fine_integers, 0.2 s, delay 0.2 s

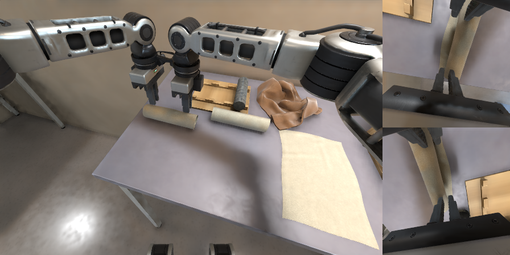R 506 12 59, 0 0 -100, 95 -31 0, 12. L 543 125 60, -1 0 -100, -95 32 1, 12. Base. Head 0 49. Camera 118 0 398, 66 0 -75, 0 -100 0
50554,1163,5940,25465,18394,-6,1199,54331,12490,6037,18296,-25497,-114,1177,0,0,0,-16,8500

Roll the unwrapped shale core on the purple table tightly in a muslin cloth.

47336,2201,6222,25470,18390,0,1199,51090,13590,6335,18285,-25500,-117,1177,-6,-3,-5,-19,8500
